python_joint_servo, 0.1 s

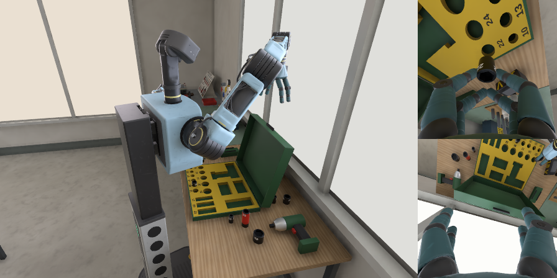R joints 143 8 -127 62 -34 98 130, 491 -74 534, 0 0 -100, 0 100 0, 112, tips 19 -66 131, 19 66 131, -19 66 131, -19 -66 131. L joints 80 74 -122 141 37 -76 29, 307 277 108, 22 19 -95, -62 78 1, 26, tips 18 19 131, 19 -22 131, -19 -6 126, -19 6 126. Torso joints 776. Base. Camera -221 -790 812, 42 79 -45, 88 -48 -1
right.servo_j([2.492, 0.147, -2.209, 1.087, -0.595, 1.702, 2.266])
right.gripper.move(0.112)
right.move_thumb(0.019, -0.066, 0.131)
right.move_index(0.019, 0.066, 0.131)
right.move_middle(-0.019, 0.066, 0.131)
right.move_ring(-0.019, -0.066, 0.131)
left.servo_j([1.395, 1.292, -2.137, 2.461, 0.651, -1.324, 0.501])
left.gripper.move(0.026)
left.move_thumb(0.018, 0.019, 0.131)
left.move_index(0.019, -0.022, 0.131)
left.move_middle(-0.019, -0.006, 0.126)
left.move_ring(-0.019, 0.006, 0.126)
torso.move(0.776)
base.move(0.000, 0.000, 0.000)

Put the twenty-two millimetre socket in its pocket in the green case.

right.servo_j([2.492, 0.149, -2.210, 1.093, -0.596, 1.697, 2.268])
left.servo_j([1.331, 1.216, -2.192, 2.395, 0.552, -1.293, 0.659])
left.gripper.move(0.011)
left.move_thumb(0.018, 0.003, 0.125)
left.move_index(0.019, 0.002, 0.121)
left.move_middle(-0.019, 0.001, 0.122)
left.move_ring(-0.019, -0.002, 0.123)
torso.move(0.777)
